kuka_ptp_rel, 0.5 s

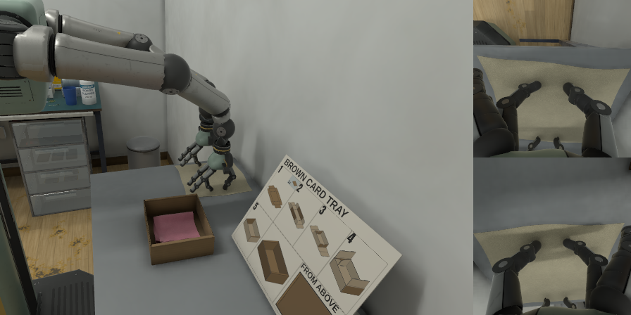R joints 84 6 -126 53 -57 17 -32, 625 -110 21, -3 1 -100, -100 8 3, 35, tips 0 -27 145, 23 102 129, 0 26 146, -23 102 129. L joints 82 -1 -125 43 -60 19 -44, 641 77 25, -2 0 -100, 100 -9 -1, 35, tips 0 27 145, 23 -102 129, 0 -26 146, -23 -102 129. Torso joints 792. Base. Camera 222 -1063 670, 39 80 -45, 91 -40 8

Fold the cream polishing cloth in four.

R: PTP_REL {A1 -0.43, A2 -0.16, A3 -0.20, A4 -0.54, A5 0.29, A6 0.05, A7 -0.18}
R: GRIP(34.9)
L: PTP_REL {A1 -0.59, A2 -0.60, A3 -0.43, A4 -1.26, A5 0.28, A6 0.41, A7 -0.28}
